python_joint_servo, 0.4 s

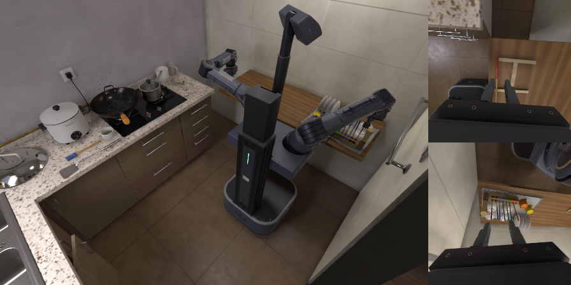R joints 2 -51 -20 119 -15 76 -41, 188 -370 1049, 53 13 -84, -24 97 0, 40. L joints 106 49 90 93 111 -81 75, 304 579 838, 5 2 -100, 100 -4 5, 22. Torso joints 421. Base. Camera -914 -439 1782, 49 50 -72, 69 -73 -3
right.servo_j([0.038, -0.898, -0.357, 2.081, -0.258, 1.323, -0.708])
right.gripper.move(0.040)
left.servo_j([1.847, 0.860, 1.575, 1.619, 1.935, -1.411, 1.317])
left.gripper.move(0.022)
torso.move(0.421)
base.move(0.000, 0.000, 0.000)

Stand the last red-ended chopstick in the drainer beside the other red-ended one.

right.servo_j([0.039, -0.898, -0.356, 2.080, -0.258, 1.323, -0.708])
left.servo_j([1.798, 0.919, 1.489, 1.581, 1.887, -1.414, 1.339])
